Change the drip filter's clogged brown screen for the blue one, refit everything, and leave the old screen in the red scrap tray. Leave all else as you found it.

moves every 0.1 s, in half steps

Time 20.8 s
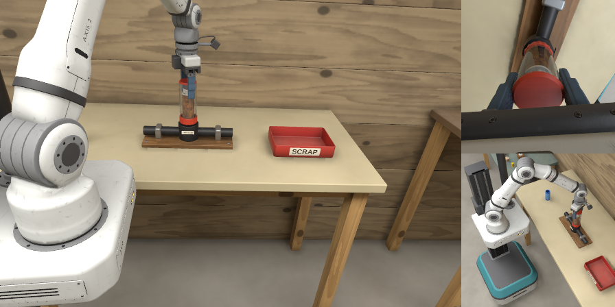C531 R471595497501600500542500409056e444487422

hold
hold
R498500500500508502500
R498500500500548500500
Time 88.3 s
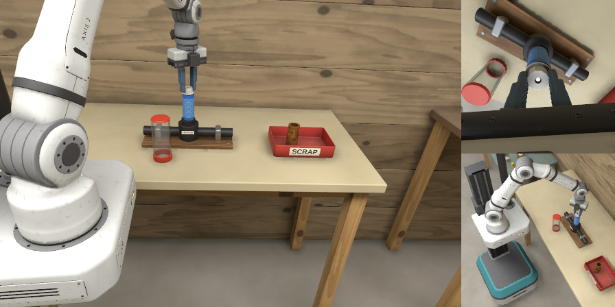C531 R471592497500600500579499562027e443486420

R500502500498610502500
R500502500498570502500
hold
R500502500500504500500
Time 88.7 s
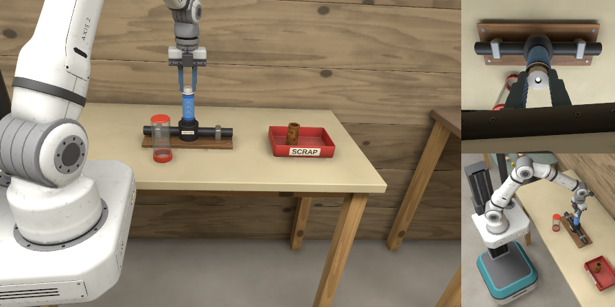C531 R471592497501600500599499514027e443487421

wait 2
R500502500500500502512
hold
R500502500500498500500
hold
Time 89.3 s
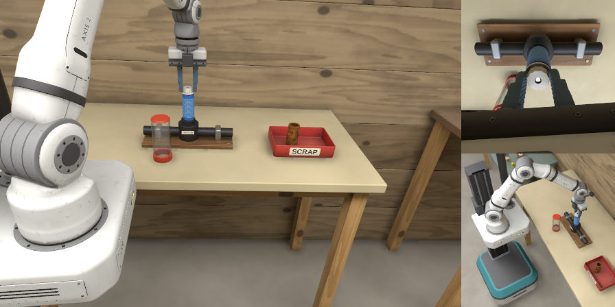C531 R471592497500600500599500513032e443487421

hold
hold
R500500500500492500500
R500500500500452500500
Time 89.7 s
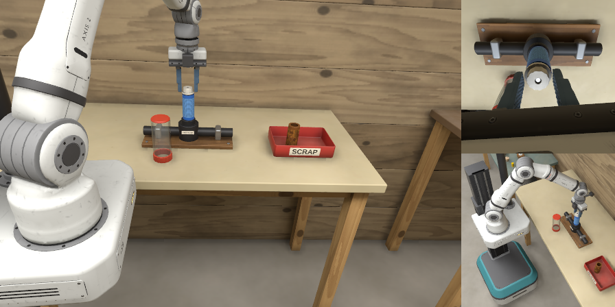C531 R471592497500600500599500516039e443487421

R500500500500410500500
R500498500500388500500
R500498500500384500500
R500498500500384500500
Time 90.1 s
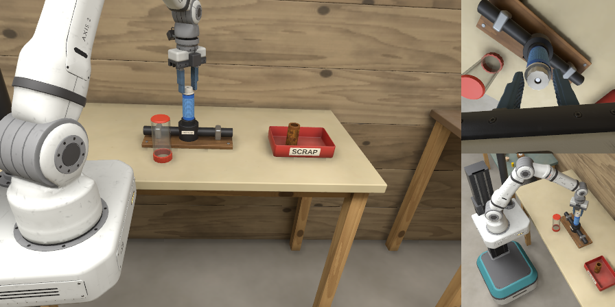C531 R471592497500600500562500579039e443487421

R500500500500384500500
R500500500500382502500
R500500500500382502500
R500500500502384500500
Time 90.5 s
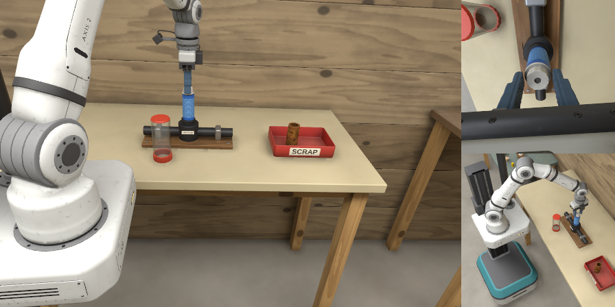C531 R471592497500600500481500598039e443487421

R500498500502384500500
R500498500500384500500
R500500500500382500500
R500500500500382500500
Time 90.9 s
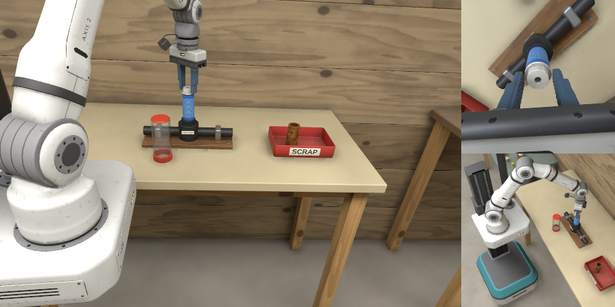C531 R471592497500600500413500550039e443487421

R500498500500384500500
R500498500502384500500
R500500500502384500500
R500500498500384500500
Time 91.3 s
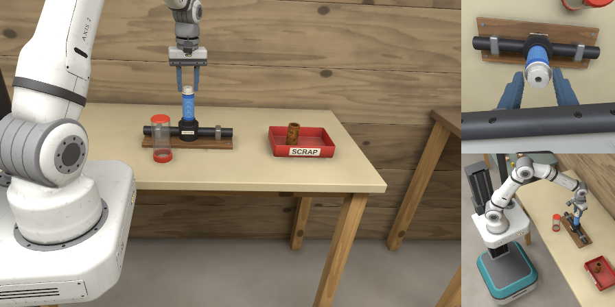C531 R471592497500600500405500468039e443487421

R500500500500382500500
R500500500500382500500
R500498500502384500500
R500498500502384500500
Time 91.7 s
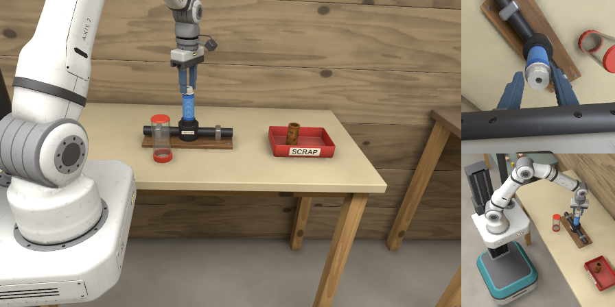C531 R471592497500600500463500407039e443487421

R500498500502390500461
R500500500500430498500
R500500500500474498500
R500500500500496500500
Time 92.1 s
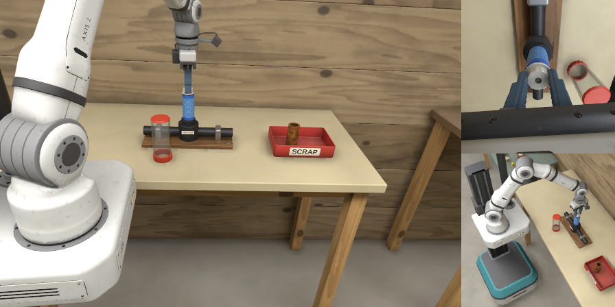C531 R471591497501600500514500401027e443487421

hold
hold
R500500500500508500500
R500500500500548500500
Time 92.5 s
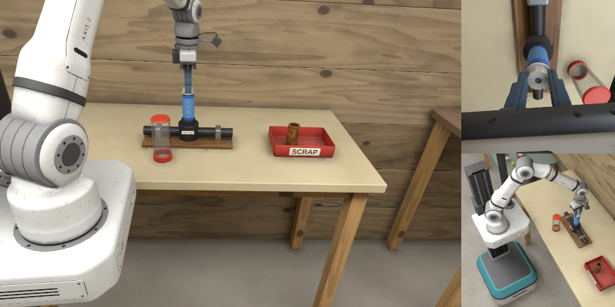C531 R471591497500600500512500401027e443487421

R500500500500592500500
R500500500500612500500
R500500500500616500500
R500500502500616500500
